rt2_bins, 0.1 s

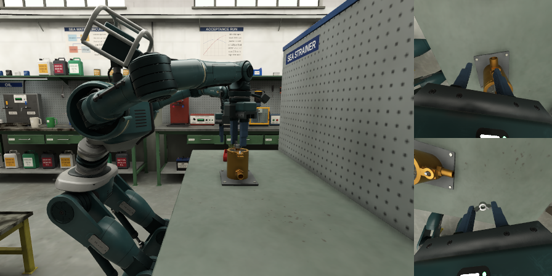R 478 -226 196, 0 -1 -100, 45 -89 0, 37. L 479 77 149, 1 1 -100, 92 -39 1, 49. Base. Camera 373 -905 315, 1 99 -16, 100 -1 0

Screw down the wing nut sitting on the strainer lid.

0 128 128 128 128 128 128 194 135 125 128 128 128 128 142 128 128 128
